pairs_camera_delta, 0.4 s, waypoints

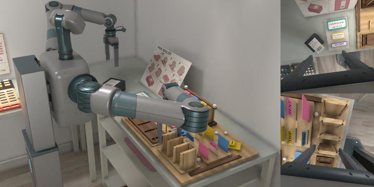R 145 218 1676, 1 90 44, -88 22 -41, 100. L -178 -205 2142, 1 90 44, 46 39 -80, 128. Base. Camera 1040, -1 -89 -45

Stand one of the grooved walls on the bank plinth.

R: position x=+0 y=+0 z=+1 rotation rx=+0.2 ry=+0.5 rz=-0.1 grip=-27 | L: position x=+0 y=+0 z=+0 rotation rx=+0.1 ry=+0.0 rz=+0.0 | base forward=+0 left=+0 turn_left=+0.0
